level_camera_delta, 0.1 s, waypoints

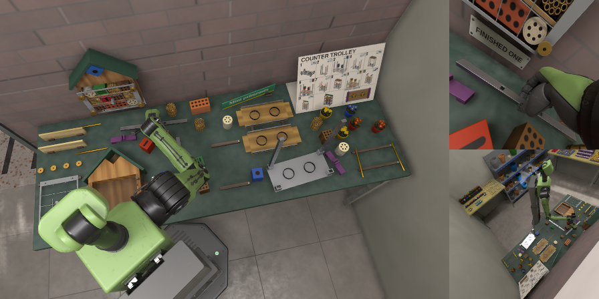R -353 1321 686, -2 100 7, -19 -7 98, 12, tips 15 33 124, 22 60 125, 3 59 124, -10 35 62. Base. Camera 1381, -1 92 38, 100 1 0

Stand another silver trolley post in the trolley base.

R501486489499500500489t505538481i499481491m502483491r500501499 B500500500
